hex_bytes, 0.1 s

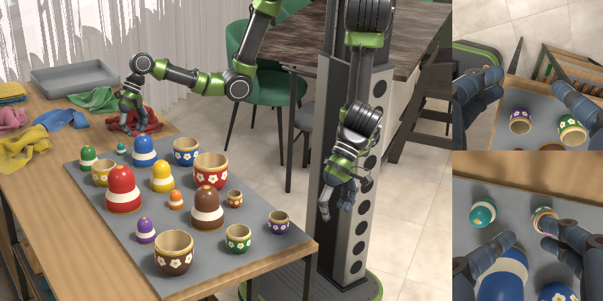R -318 888 1824, 6 100 6, 66 -8 75, 25, tips 0 -21 145, 12 21 147, -12 21 147. L 271 803 1199, 0 100 0, -74 0 -68, 50, tips 0 35 146, 12 -33 147, -12 -33 147. Base. Camera 977, 0 47 88, 100 0 0

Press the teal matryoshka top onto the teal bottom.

8297578128378067E6BC3800800800800800800800800800800800800800800800990800800800800800800800800800800800800
